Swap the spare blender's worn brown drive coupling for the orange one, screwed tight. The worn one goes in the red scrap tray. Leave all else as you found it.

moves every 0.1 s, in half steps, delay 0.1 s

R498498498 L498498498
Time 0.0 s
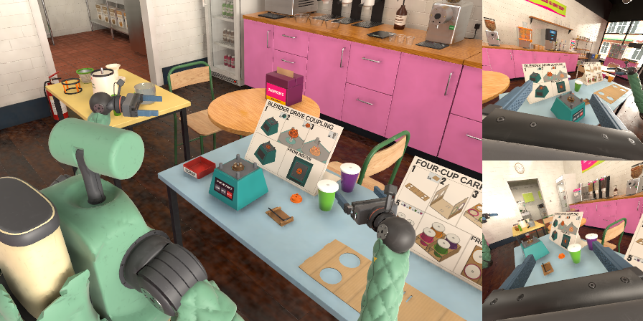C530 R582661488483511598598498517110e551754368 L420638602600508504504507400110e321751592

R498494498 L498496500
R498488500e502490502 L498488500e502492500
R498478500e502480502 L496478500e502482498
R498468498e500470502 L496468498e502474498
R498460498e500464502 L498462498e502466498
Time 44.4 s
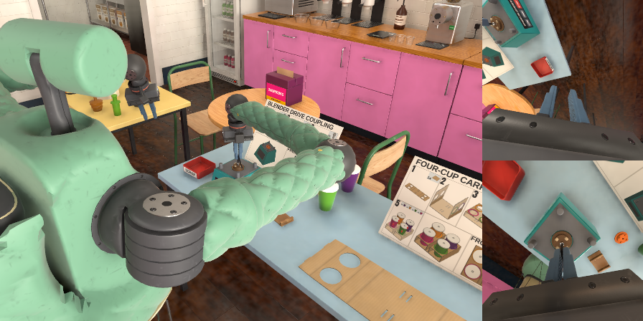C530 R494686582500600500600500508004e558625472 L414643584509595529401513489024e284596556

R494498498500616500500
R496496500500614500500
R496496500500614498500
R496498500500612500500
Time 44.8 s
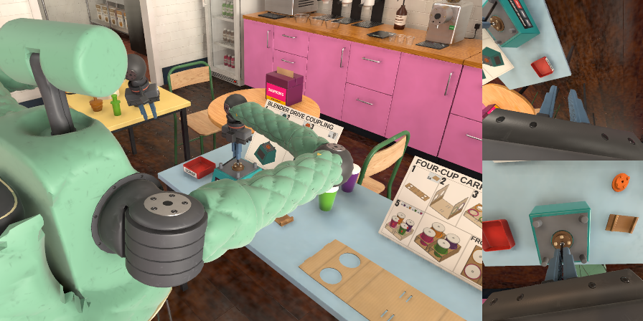C530 R493686582500600500573500432004e556629472 L414643584509595528401513489024e284596556

R498498502500614500500
R500496502500616500500
R500496502500614500500
R500498500502594500500
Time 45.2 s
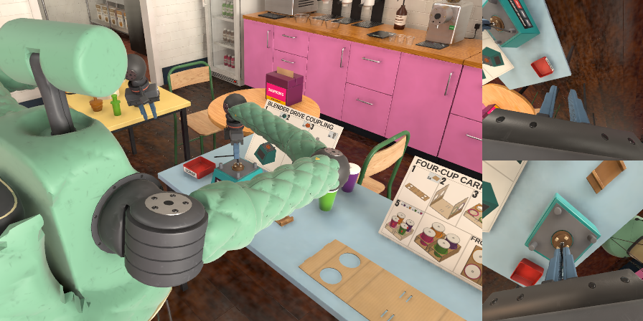C530 R493686583500600500499500400004e555632472 L414643584509595528401513489024e284596556

R500496500502572500500
R500496498500544500500
R500496498
R500496498500504500500
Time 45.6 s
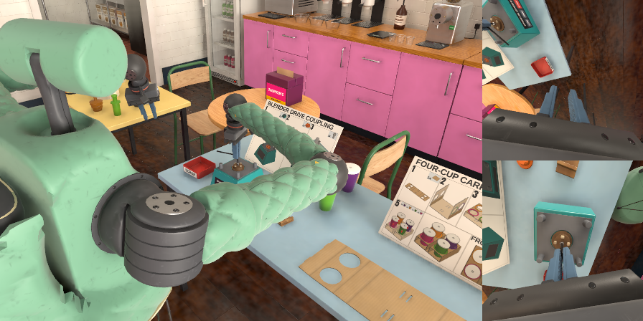C530 R493686584500600500456500410004e554635472 L414643584509595529401513489024e284596556

hold
hold
R500500496
R500502496
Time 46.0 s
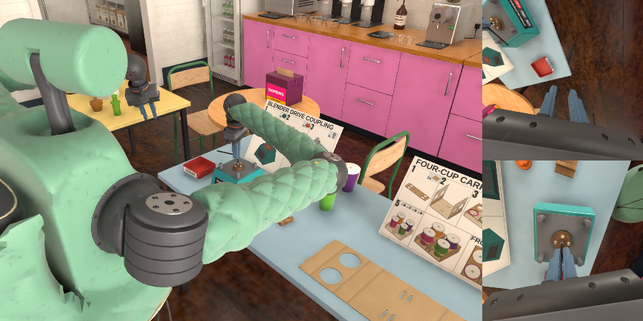C530 R493686584500600500455500411004e554635472 L414643584509595528401513489024e284596556

R500506498
R500508498500494500500
R498506496500472500500
R500502494500446500500
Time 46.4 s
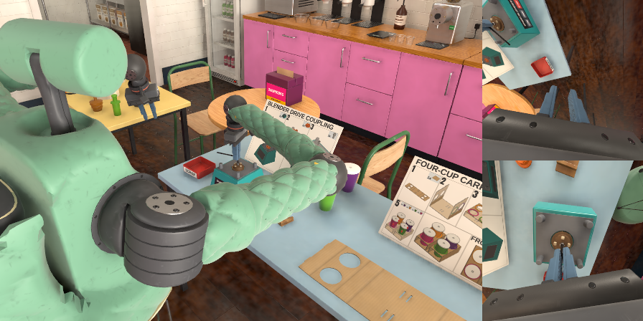C530 R493688584500600500459500409004e554636472 L414643584509595529401513489024e284596556

R501500492500418500500
R501500492500398500500
R501500492500384500500
R503500492500382500500
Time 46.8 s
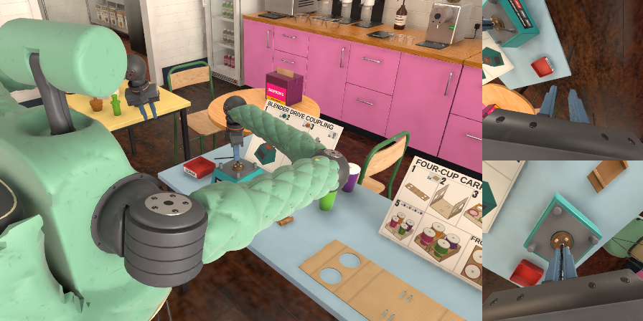C530 R493688583500600500519500402004e555633472 L414643584509595529401513489024e284596556

R505500492500384500500
R504500494500388500500
R506500494500386498500
R506500494500384500500
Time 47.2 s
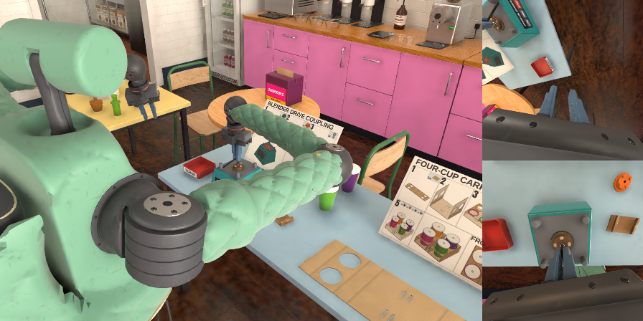C530 R493688582500600500586500448004e556629472 L414643584509595529401513489024e284596556

R506500496500384500500
R506500498500386500500
R506500498500386500500
R506500500500384500500
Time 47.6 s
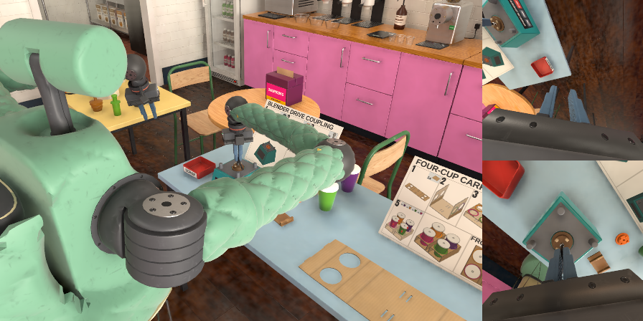C530 R494688582500600500596500529004e557625472 L414643584509595529401513489024e284596556

R504500500502386500500
R504500502502386500500
R502500502500386500500
R502500502500384500500
